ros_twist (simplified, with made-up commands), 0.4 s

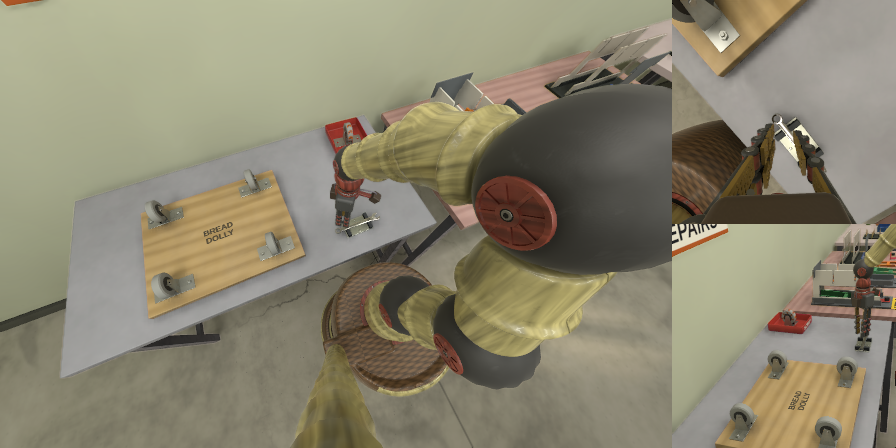R 357 45 110, 0 3 -100, 87 -50 -2, 29. Camera 32 174 800, 41 -13 -91, -29 -96 0

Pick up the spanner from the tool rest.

twist: {linear: {x: 0.001, y: -0.117, z: -0.033}, angular: {x: -0.04, y: -0.02, z: 1.20}}
gripper: {position: 0.029}
